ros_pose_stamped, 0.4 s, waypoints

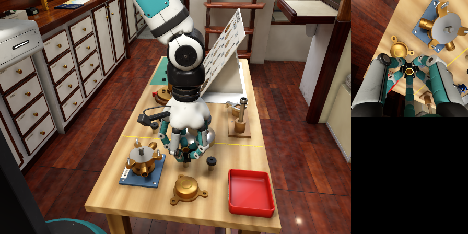R 587 88 105, 0 0 -100, 24 97 0, 30, tips 0 -29 146, 27 -9 147, 14 19 145, -10 14 146, -22 -6 145. Base. Camera 685 -391 529, -20 80 -56, 97 23 -2
pose: {position: {x: 0.5867, y: 0.0877, z: 0.1050}, orientation: {x: -0.123, y: -0.992, z: 0.002, w: 0.002}}
gripper: {position: 0.0302}
thumb: {thumb_x: 0.0000, thumb_y: -0.0293, thumb_z: 0.1462}
index: {index_x: 0.0273, index_y: -0.0089, index_z: 0.1468}
middle: {middle_x: 0.0135, middle_y: 0.0188, middle_z: 0.1453}
ring: {ring_x: -0.0097, ring_y: 0.0136, ring_z: 0.1457}
little: {little_x: -0.0224, little_y: -0.0064, little_z: 0.1454}
base: {forward: 0.0000, left: 0.0000, turn_left: 0.000}

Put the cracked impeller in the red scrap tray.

pose: {position: {x: 0.6878, y: 0.0782, z: 0.0885}, orientation: {x: -0.277, y: -0.961, z: -0.002, w: -0.002}}
gripper: {position: 0.0150}
thumb: {thumb_x: 0.0000, thumb_y: -0.0237, thumb_z: 0.1440}
index: {index_x: 0.0190, index_y: -0.0063, index_z: 0.1430}
middle: {middle_x: 0.0149, middle_y: 0.0150, middle_z: 0.1443}
ring: {ring_x: -0.0069, ring_y: 0.0089, ring_z: 0.1429}
little: {little_x: -0.0194, little_y: -0.0094, little_z: 0.1444}
base: {forward: -0.0002, left: 0.0000, turn_left: 0.000}
